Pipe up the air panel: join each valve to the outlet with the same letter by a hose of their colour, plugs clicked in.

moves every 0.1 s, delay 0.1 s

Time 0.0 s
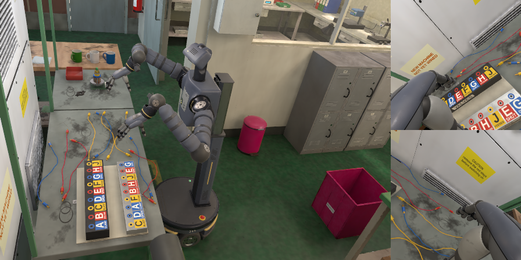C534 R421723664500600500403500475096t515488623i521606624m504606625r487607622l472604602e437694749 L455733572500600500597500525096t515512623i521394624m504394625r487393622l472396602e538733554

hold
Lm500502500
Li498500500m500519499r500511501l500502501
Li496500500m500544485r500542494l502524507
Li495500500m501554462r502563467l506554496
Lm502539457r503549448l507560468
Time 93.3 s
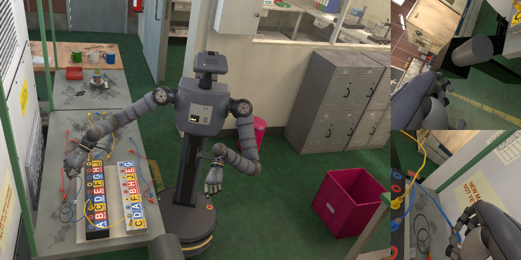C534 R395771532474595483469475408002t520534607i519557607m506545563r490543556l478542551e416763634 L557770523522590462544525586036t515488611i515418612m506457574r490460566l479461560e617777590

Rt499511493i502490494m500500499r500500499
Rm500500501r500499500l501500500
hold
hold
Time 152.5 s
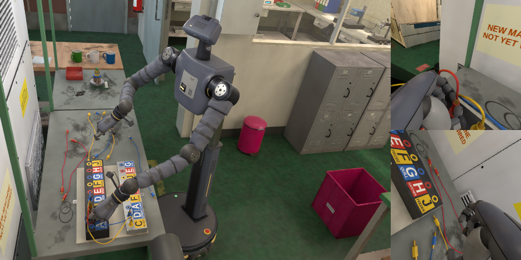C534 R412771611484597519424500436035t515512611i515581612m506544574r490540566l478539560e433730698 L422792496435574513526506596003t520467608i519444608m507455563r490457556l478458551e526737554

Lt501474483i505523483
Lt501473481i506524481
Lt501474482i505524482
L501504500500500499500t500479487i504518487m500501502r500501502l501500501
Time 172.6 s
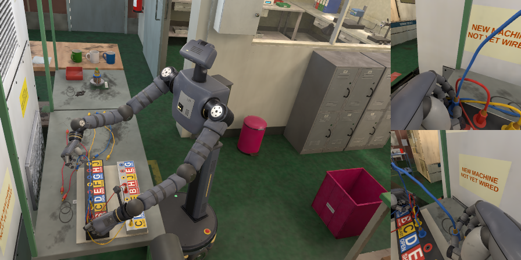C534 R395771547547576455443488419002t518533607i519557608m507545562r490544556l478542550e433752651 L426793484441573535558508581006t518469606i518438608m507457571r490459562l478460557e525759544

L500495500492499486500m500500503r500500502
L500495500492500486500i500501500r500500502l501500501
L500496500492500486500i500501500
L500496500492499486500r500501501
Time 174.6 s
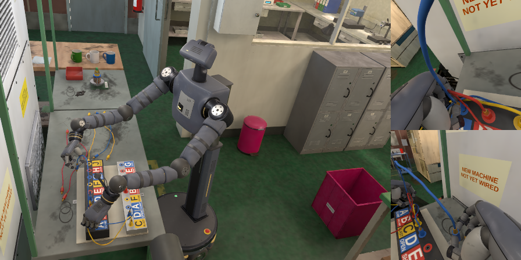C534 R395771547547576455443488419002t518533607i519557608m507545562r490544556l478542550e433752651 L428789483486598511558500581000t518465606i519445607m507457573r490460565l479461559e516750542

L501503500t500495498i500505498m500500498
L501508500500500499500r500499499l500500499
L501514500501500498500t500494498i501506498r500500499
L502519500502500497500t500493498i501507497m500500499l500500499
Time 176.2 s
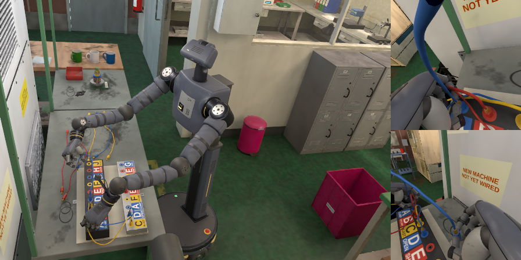C534 R399767546549576457443490418002t516534607i518557608m507545562r490544556l478542550e432751651 L428791483486598511558499581000t518465605i520445607m507457569r490459561l479460555e516750542

R530460490505500495500t502512493i503487492 Lt496524507i495474505r500500503l500501503
R535459489504501496500t502515491i503485490e491486497 L501500501t498516502i497484502r500500502l500500502
R539464488503501497500t503517490i504483488e491486497 L502493499t500506499
R542473486502503498500t503520488i504481486e494489497 L508478494r500501501
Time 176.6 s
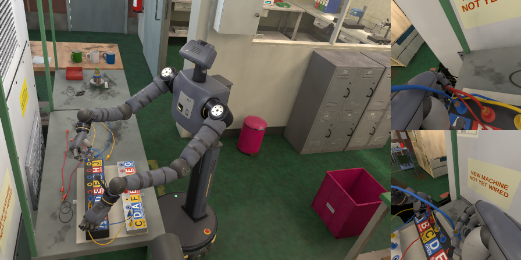C534 R412751542552576461442498419002t517534607i518557608m507545562r490544556l478542550e429746649 L428791483486598510558500581035t515488612i515419612m506457574r490459565l479461559e516750542

R546482481500505499500t503522486i504480484e502497493 L513463489498501501500
R549490479497505501500t504524484i505478482e505503494 L515453488495503501500r500501501
R551496477494503504500t503522486i504479484e507506494 L514449491493504500500
R548500477490500507500t502518489i503482488m500501499r500500499e513511492 L509447496489506500500
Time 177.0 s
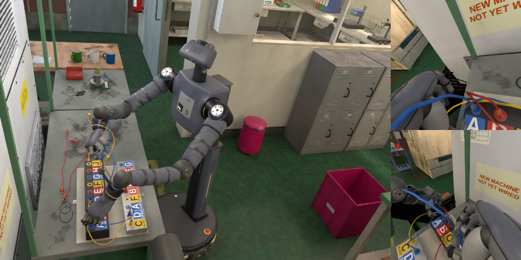C534 R433744535549576457437497423002t517534607i519557608m507545562r490544556l478542550e431747646 L434774479486599505560504580036t516488611i515418612m506457574r490460566l478461559e521749537

R546504476488496508500t502514492i503486491m500501498l500501499e518516490 L503448503485507501500
R541514477490492507500t502511494i502489493m500501499e518516491 L497452512484508500500
R534526479493489504500e516513493 L492458520484508500500
R522539484498490500500t502512493i503488492m500500501l500500501e513511496 L489465530485508499500
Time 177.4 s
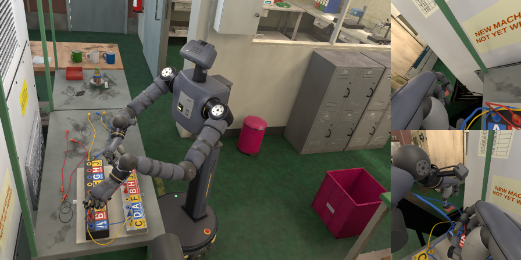C534 R451747526545573449443480421003t517534607i518557608m507546561r490544555l478543550e437752643 L435755480486598488567519572036t516488611i515418612m506457574r490460566l478461559e523747535

R512549491503493497500r500500501e511509498 L487474538486508498500
R507553495506495496500t502515491i503485490m500499501e510508498 L489483545486508496500
R505554496507496495500t501513493i503488492e509506496 L493491550487508495500
R505554496507496495500t501515491i503486490e509504493 L498497552488508495500
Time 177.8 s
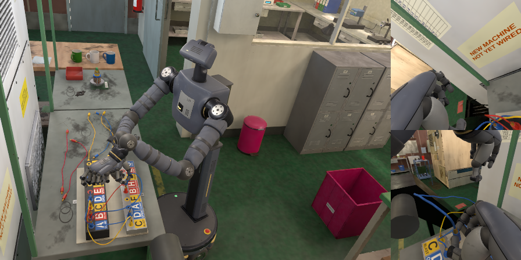C534 R459766522552573457452483414003t518534607i518557608m507545562r490544556l478543550e442755642 L429742495487594468576530557036t516488611i515418612m506457574r490460566l478461559e520748537

R506551496507496496500t502517490i504483489l501499500e504497491 L502500552488509496500
R504542497506497497500t502520488i504481487e499491491 L508503550487508496500
R502530498505499498500t503523485i505479485e498491492 L513507548488508495500
R501515499t503525483i505477483e499495495 L515510543489507495500
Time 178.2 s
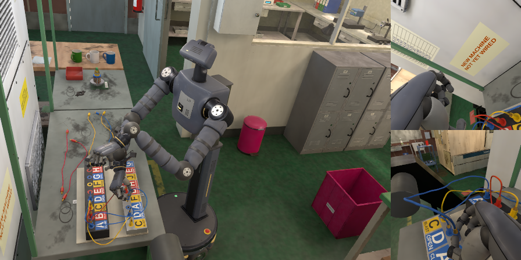C534 R461788520559574468457495410002t517534607i519557608m507545562r490543556l478542551e444755638 L429742517489587451585534541036t516488611i515418612m506457574r490460566l478461559e521753541

R500504500t503522486i504479486r500500499 L514512535490506495500
Rt503518489i504483489m500501499r499501498l500501499 L509509520
Rt502514492i503487492 L503504506499501499500
Rt502514493
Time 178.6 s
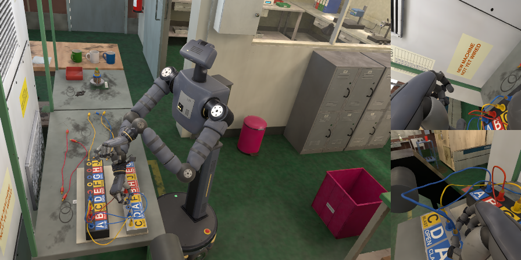C534 R462792520560574470457498410002t517534607i519557609m507545562r490544555l478542550e444753637 L434745532490580441590533529036t516488611i515418612m506457574r490460566l478461559e524757543

Ri503487492r500499500l500500501 L500500499
hold
R500500501m500499501r500500501
hold
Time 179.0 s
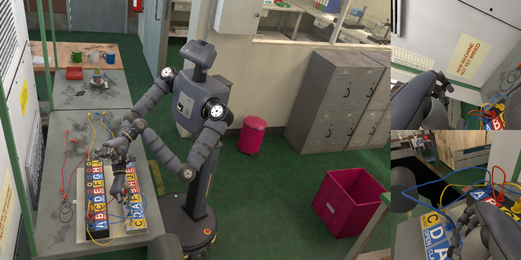C534 R462792520560574470457498410003t517534607i518557609m507546561r490543555l477543550e444753637 L434746532490580441590532529036t516488611i515418612m506457574r490460566l478461559e524757543

hold
R500500500500499500500
L500499500
hold
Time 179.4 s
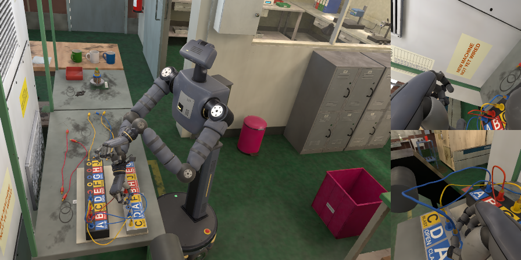C534 R461792520560574470457498410002t517534607i518557609m507545562r490544556l477543551e444753637 L434746532490580441590532529036t516488611i515418612m506457574r490460566l478461559e524757543

hold
R502505500497500498500
R502510500495500497500e503506504
R501510501496501497500e500503503
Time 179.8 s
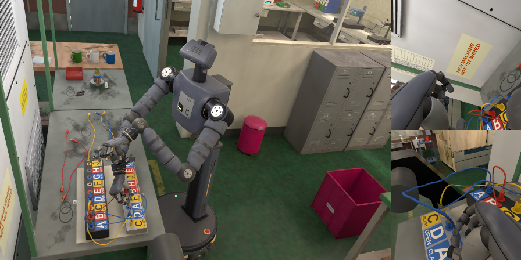C534 R462793520561573469458497409002t518534607i518557609m507545562r490544556l477543551e445754637 L434745532490580441590532529036t516488611i515418612m506457574r490460566l478461559e524757543

R499508500e499500501 L500500500
R500507500e499498499
R501505500e498497499
R500504501t502515492i503486492l501499500e497497500
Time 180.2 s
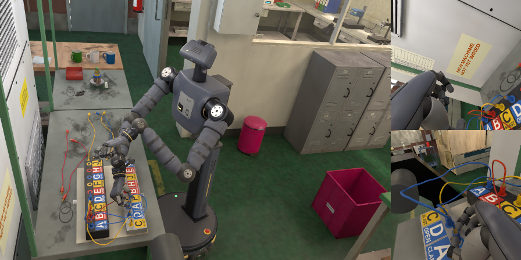C534 R462797520562570466457495410002t518534607i518557609m507545562r490544556l477543551e445754638 L434745532490580441590532529036t516488611i515418612m506457574r490460566l478461559e524757543

R499505501t502518490i504484490e498498500
R499508501t502520488i504482488e499498499
R499510501501500500500t502522486i505480485e500499498
R499508501t502524484i505478483
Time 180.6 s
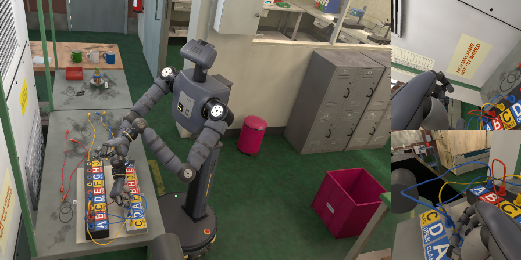C534 R462798520562570466457495410002t518534607i518557609m507545562r490544556l478542551e443753638 L434745532490580441590533529036t516488611i515418612m506457574r490460566l478461559e524757543

Rt503526482i506476481
Rt502526482
hold
R501504501
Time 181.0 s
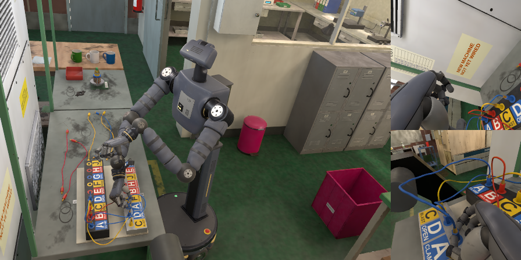C534 R461799520562570466456495410002t520534607i519557609m507545562r490544556l478542551e443753637 L434745532490580441590532529036t516488611i515418612m506457574r490460566l478461559e524757543

hold
hold
hold
hold
R501502501i506477482
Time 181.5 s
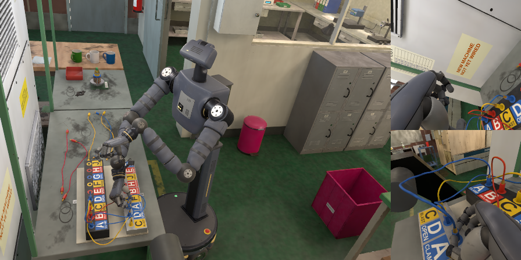C534 R461799520562570466456495410002t520534607i518557609m507545562r490544556l478542551e443753637 L434745532490580441590532529036t516488611i515418612m506457574r490460566l478461559e524757543

R502500500t501519488i504483488m500499503r500499502l500499501e497497500
Rt499506497i501496496m500499506r500498506l501498505e497496500 Le501498497
R501500501501499501500t498497500i499505499m500498509r501496507l501497506
R501498501504499506500t498496501i499506500r500498507l501499507e492488497
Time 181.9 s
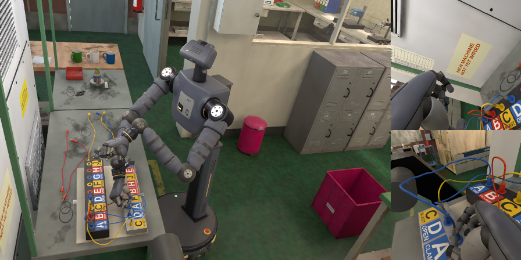C534 R462799520562571466457495410001t519534607i518558608m507544567r490542560l478540554e442752637 L434745532490580441590532529036t516488611i515418612m506457574r490460566l478461559e524757542

R501497500507500511500t498496500i499506500m500500503r500499505l501500505
R500495500508500513500t499499499m500500502r500500502l500501504
R500495500508500513500t500500499i500501500m500501503r500500501l500500501
R500495500509501513500i500499500e497483489
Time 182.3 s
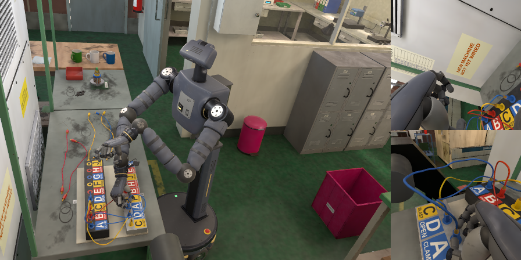C534 R461798521549583474458496409008t517531607i518564608m507543573r490540566l479539560e439746635 L434745532490580441590532529036t516488611i515418612m506457574r490460566l478461559e524757542

R501495500509501514500e499482487
R501495500509500514500
R500496500509500513500
R500496500509500513500
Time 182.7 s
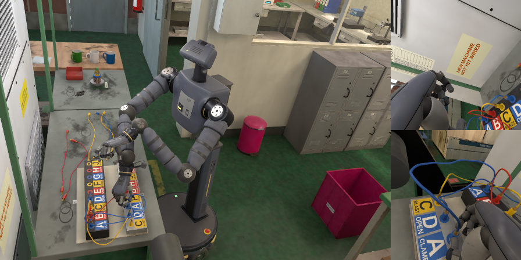C534 R461796521528595486457499410008t517531606i518563608m507544574r490540566l479539560e440737628 L434745532490580441590532529036t516488611i515418612m506457574r490460566l478461559e524757542

R500497500508500513500
R500497500505500508500e507498491
R501499500
hold
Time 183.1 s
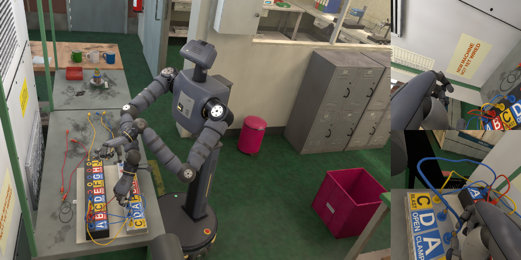C534 R460795521516598493457500410008t517531606i518563608m507544574r490540566l479539560e442735625 L434745532490580441590532529036t516488611i515418612m506457574r490460566l478461559e524757542

hold
Rt500504500i500496500
Rt500505500i500495500
Ri501495500
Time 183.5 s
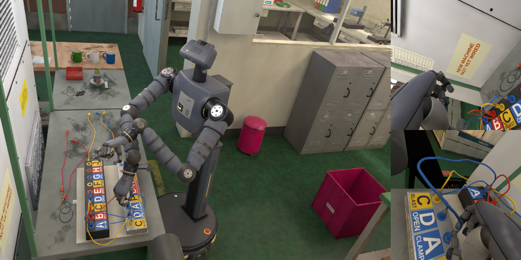C534 R460795521516598493457500410005t517533606i518561608m507544574r490540566l479539560e442735625 L434745532490580441590532529036t516488611i515418612m506457574r490460566l478461559e524757542

Ri501495500
Rt500501500i500495500
Rt500502500i500495500
Rt500498500i500499500
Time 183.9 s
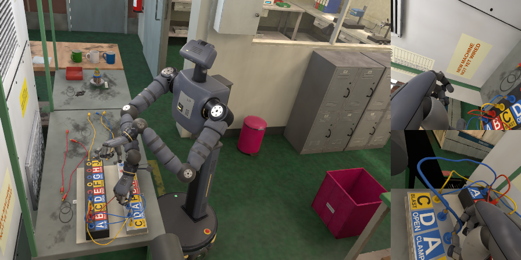C534 R460795521516598493457500410000t517535607i519556608m507544574r490540566l479539560e442735625 L434745532490580441590532529036t516488611i515418612m506457574r490460566l478461559e524757542

Rt501507495i502492495m500500498r500500499l500500498
Rt503518488i504483487m500500497r500500497l501500497
Rt503524483i505478482m500500497
Rm500500497r500500497l501501497
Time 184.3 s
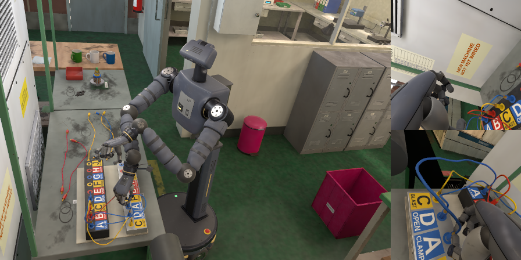C534 R460795521516598493457500410000t518536606i519555608m507544572r490540564l479539558e442735625 L434745532490580441590532529036t516488611i515418612m506457574r490460566l478461559e524757542

Ri505477482m500500497r500500497
Rt504524483m500500497r500500497l500500498
R500501500t504525483m500500497r500500497l500500498
R500503500
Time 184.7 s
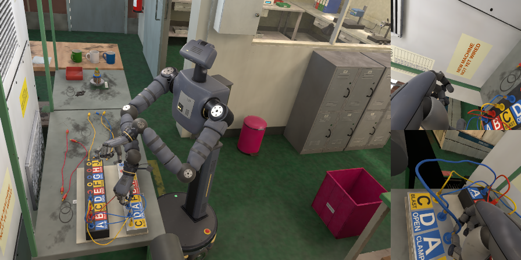C534 R460795521516598493457500410000t517536607i519555609m507544568r490540560l479540554e442735625 L434745532490580441590532529036t516488611i515418612m506457574r490460566l478461559e524757542

R499507501t504525482i506476481m500500497r500501497l500501498
R498511501501501500500
R497515501502501500500m500500497l500501498
R498517501
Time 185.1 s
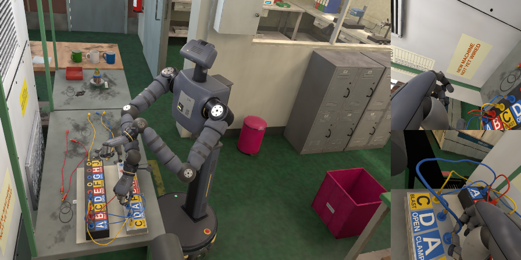C534 R460796521516598492457500410000t518536606i519555609m507544565r490541557l478541552e443736624 L434745532490580441590533529036t516488611i515418612m506457574r490460566l478461559e524757542

R498516502502500500500m500501498r500501499l500501499
hold
hold
R498513502502501500500r499502499
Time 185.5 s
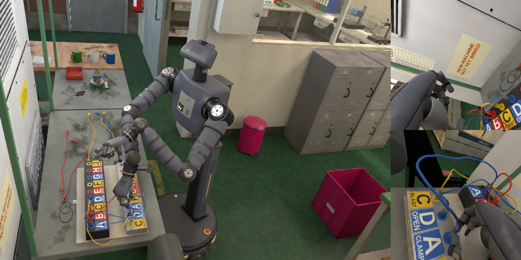C534 R460797521516598493457500410000t518536606i519555608m507545563r490541556l478542551e443736624 L434745532490580441590533529036t516488611i515418612m506457574r490460566l478461559e524757542

hold
R499512502i506476482
R500507502501500500500t502517491i504484489m500500502r500499502l500499501
R501502501500500501500t499498503i499505501m500499507r500499504l501499504
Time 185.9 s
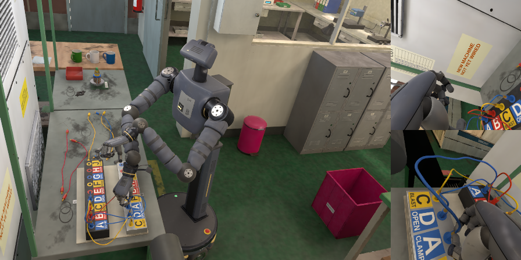C534 R460797521516598493457501410000t518536606i519555608m507545563r490543556l478542551e444736624 L434745532490580441590533529036t516488611i515418612m506457574r490460566l478461559e524757542

R501501501t497480505i497523503m499500508r500498508l501498507
R501500501t497477505i496528504m499499508l500499504
R500499501t498480503i498520502r500500504
R498496501i499507500m500500503r500500502l500500502
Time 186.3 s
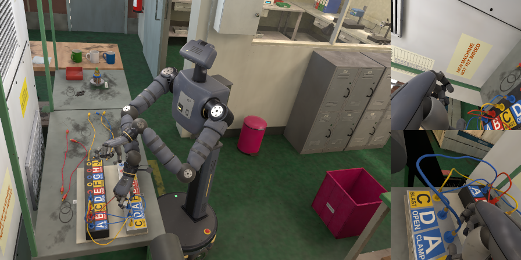C534 R460797522516599493457500410029t515517611i515579612m506544572r490541564l478540557e443737625 L434745532490580441590532529036t516488611i515418612m506457574r490460566l478461559e524757542

R494486502499499500500t500497500r500500502
R490476505e485486506
R489472506
R494482504
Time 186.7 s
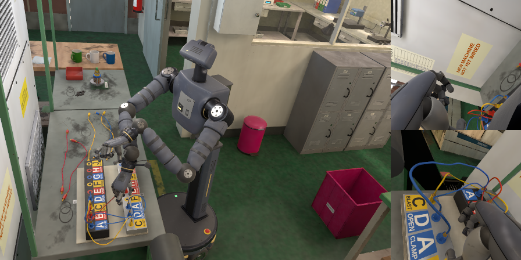C534 R456788523515598492457499410035t515512611i515582612m506544574r490541566l478540559e438732627 L434745532490580441590532529036t516488611i515418612m506457574r490460566l478461559e524757542

R499494501500500500500l501499501
hold
hold
hold
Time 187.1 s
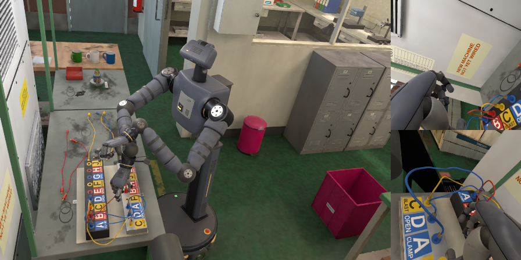C534 R456786523515598492457499410035t515512611i515582612m506544574r490541566l479539560e437731627 L434745532490580441590532529036t516488611i515418612m506457574r490460566l478461559e524757542

L499485494502501502500
L500470486503501504500
L503464474504501505500
L506467463505501504500
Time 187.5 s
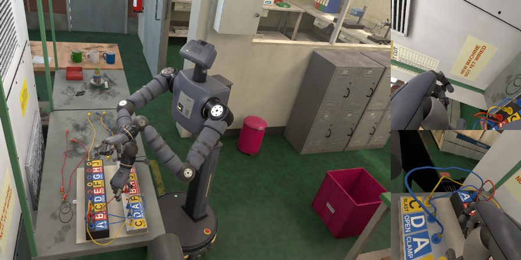C534 R456786523516598492457499410035t515512611i515582612m506544574r490541566l479539560e437731627 L434735526485582445589536529036t516488611i515418612m506457574r490460566l478461559e523753539

L511479454505500503500
L514491450504499503500
L516499449504498502500
R500496501499501501500 L516502450503498501500
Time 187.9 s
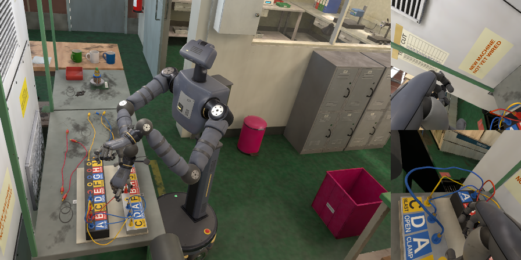C534 R456786523516598492457499410035t515512611i515582612m506544574r490541566l479539560e437731627 L441730505482585450587537533036t516488611i515418612m506457574r490460566l478461559e531749532

R499479507497503502500 L513503458502498501500
R497462515495505504500 L510502470502498501500
R494455525494507506500 L505501485
R492458533495510507500e477484523
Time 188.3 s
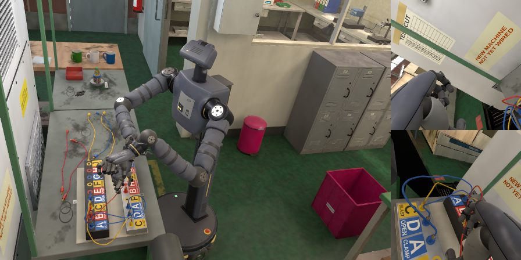C534 R454773529509598484451490413035t515512611i515582612m506544574r490541566l479539560e430727633 L446731491482586453586537536036t516488611i515418612m506457574r490460566l478461559e537748529

R491464540497513508500e479483523
R490471545499514509500
R489475548500515509500
R489477549501515508500
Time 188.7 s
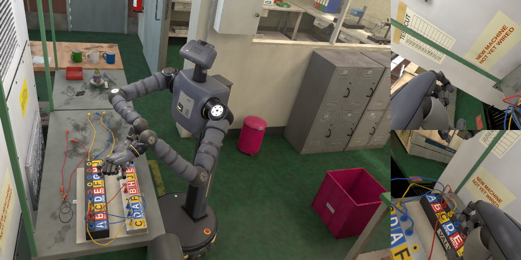C534 R448759548493598479436479426035t515512611i515582612m506544574r490541566l479539560e421722643 L446731491482586452586537536036t516488611i515418612m506457574r490460566l478461559e537748529

R489478547502515508500e490487515
R490482541502514507500e492488512
R494490524502508505500e495492507
R499497508501503502500
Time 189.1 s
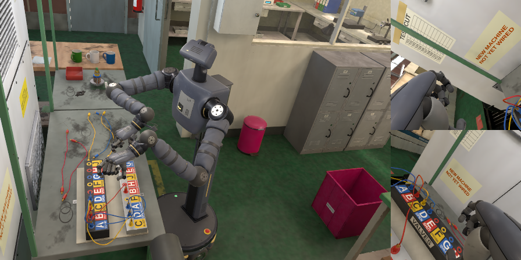C534 R443751563480596482426473438035t515512611i515582612m506544574r490541566l479539560e418718648 L446731491482586452586537536036t516488611i515418612m506457574r490460566l478461559e537748529

hold
R500501499
R499500500501500500500
R500500501
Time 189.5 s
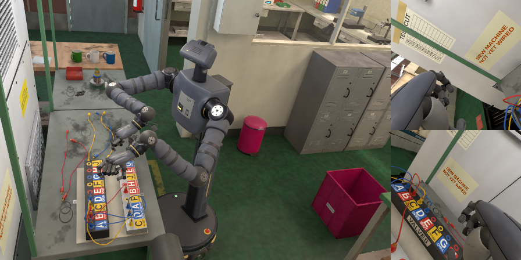C534 R443751564479596483426473439035t515512611i515582612m506544574r490541566l479539560e417717648 L446731491482586452586537536036t516488611i515418612m506457574r490460566l478461559e537748529

B500500496
B500500484
B500500466
R498500502 L498500502 B500500450
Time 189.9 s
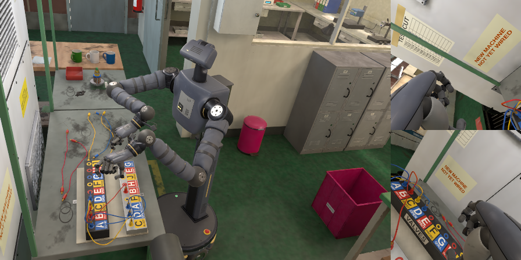C534 R441751567478596484424473441035t515512611i515582612m506544574r490541566l479539560e418717650 L441731494481586453587537533036t516488611i515418612m506457574r490460566l478461559e535748529

L497499504 B500500440
B500500436
R500500501 B500500436
B500500442
